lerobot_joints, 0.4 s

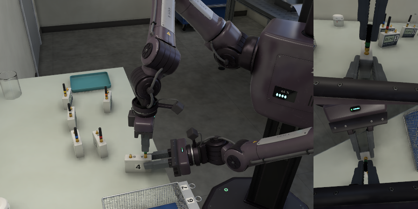R joints -20 136 15 114 -59 33 -157, 434 -341 99, 0 0 -100, 91 43 0, 7. L joints 94 -15 -130 88 21 -41 -72, 431 -335 38, 49 -85 -20, -87 -50 0, 24. Torso joints 564. Camera 1002 8 692, -73 -40 -56, -49 87 1
{"right_j1.pos": -20.1, "right_j2.pos": 136.3, "right_j3.pos": 14.7, "right_j4.pos": 114.3, "right_j5.pos": -58.7, "right_j6.pos": 32.9, "right_j7.pos": -156.6, "right_grip.pos": 7, "left_j1.pos": 94.1, "left_j2.pos": -15.3, "left_j3.pos": -130.0, "left_j4.pos": 87.7, "left_j5.pos": 20.6, "left_j6.pos": -40.7, "left_j7.pos": -72.3, "left_grip.pos": 22, "t1.pos": 564.5}

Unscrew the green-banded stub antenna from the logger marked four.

{"right_j1.pos": -19.6, "right_j2.pos": 136.9, "right_j3.pos": 13.9, "right_j4.pos": 114.6, "right_j5.pos": -57.8, "right_j6.pos": 33.1, "right_j7.pos": -162.0, "right_grip.pos": 17, "left_j1.pos": 94.1, "left_j2.pos": -15.3, "left_j3.pos": -129.9, "left_j4.pos": 87.8, "left_j5.pos": 20.5, "left_j6.pos": -40.7, "left_j7.pos": -72.2, "left_grip.pos": 0, "t1.pos": 564.6}
